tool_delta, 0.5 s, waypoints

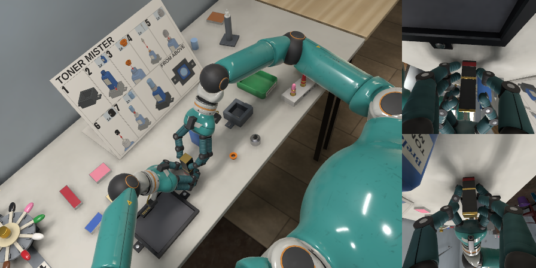R -148 796 495, -41 78 -47, 76 0 -65, 34, tips 0 -27 145, 12 25 147, -12 25 147. L -157 841 483, 48 68 55, -76 1 65, 28, tips 0 22 146, 12 -23 147, -12 -23 147. Base. Camera 1665, -11 81 58, 99 14 0

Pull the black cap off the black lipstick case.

R500500500500500500485t500508500i500494500m500491500 L500500500500500500478t500482493i500513496m500513496 B499500500
